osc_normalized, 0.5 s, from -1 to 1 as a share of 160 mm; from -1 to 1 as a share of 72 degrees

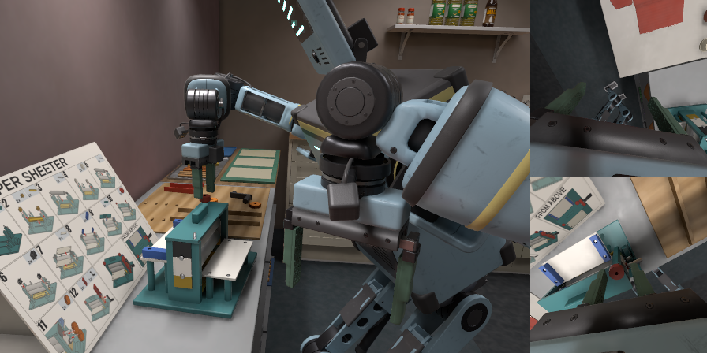R 433 -127 184, -1 0 -100, -62 -78 0, 42. L 329 418 239, 0 0 -100, 70 -71 0, 110. Base. Camera 506 747 471, -24 -93 -27, -97 24 3

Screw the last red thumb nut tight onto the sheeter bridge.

[-0.031, -0.572, 0.030, 0.006, -0.001, 0.125, 0.23, 0.000, 0.000, 0.000, 0.000, 0.000, 0.000, -1.00, 0.000, 0.000, 0.000]
